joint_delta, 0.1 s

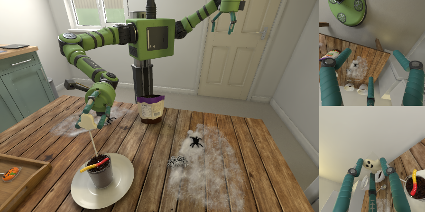R joints 86 71 -108 93 -19 -54 -38, 646 -526 1019, 88 -47 0, -43 -80 -43, 47. L joints 135 37 -108 87 -56 103 -132, 456 192 1157, 0 0 -100, 0 100 0, 102. Torso joints 678. Camera 1001 -543 1253, -71 46 -53, 53 85 0

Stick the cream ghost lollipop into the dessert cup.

R497497501497499493506488
